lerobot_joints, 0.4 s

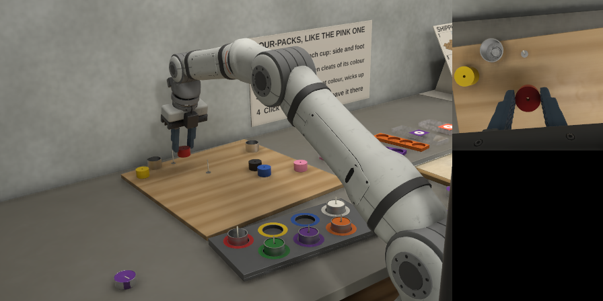R joints 0 53 48 0 63 0, 834 1 84, 27 0 -96, 0 -100 0, 33. Torso joints 351. Base. Camera -315 558 529, 81 -48 -35, -53 -84 -6
{"j1.pos": -0.1, "j2.pos": 53.0, "j3.pos": 47.7, "j4.pos": 0.1, "j5.pos": 63.4, "j6.pos": 0.1, "grip.pos": 30, "t1.pos": 350.7, "forward.pos": 0.0, "left.pos": 0.0, "turn_left.pos": 0.0}

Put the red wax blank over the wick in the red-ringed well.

{"j1.pos": -1.8, "j2.pos": 38.0, "j3.pos": 72.6, "j4.pos": -0.5, "j5.pos": 53.6, "j6.pos": 2.0, "grip.pos": 28, "t1.pos": 350.7, "forward.pos": 0.0, "left.pos": 0.0, "turn_left.pos": 0.0}
